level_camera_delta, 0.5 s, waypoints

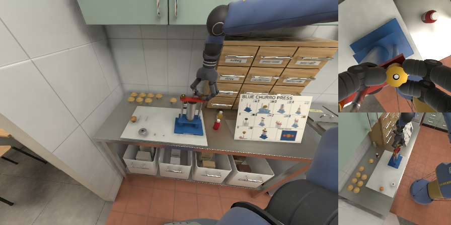R 192 361 562, 0 100 -1, 77 0 -64, 16, tips 0 -21 159, 15 19 160, -15 16 160. Base. Head -14 40. Camera 632, 0 65 76, 100 0 0

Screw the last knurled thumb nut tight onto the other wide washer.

R501502501501567499485t500508496i500491496m500493497 B500500500
